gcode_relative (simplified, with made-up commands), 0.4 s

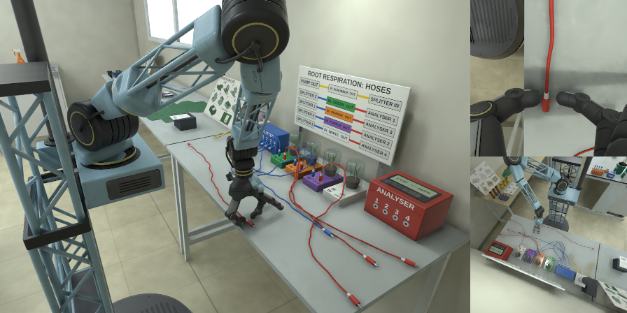R 445 -135 9, 6 -8 -100, 100 6 5, 22, tips 0 -24 158, 30 125 157, 0 22 160, -30 125 157. Base. Camera -23 -839 659, 46 78 -43, 86 -51 0

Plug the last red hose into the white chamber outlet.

G91 G1 X-0.2 Y0.2 Z-5.3 A0.0 B0.0 C0.0 S21.8
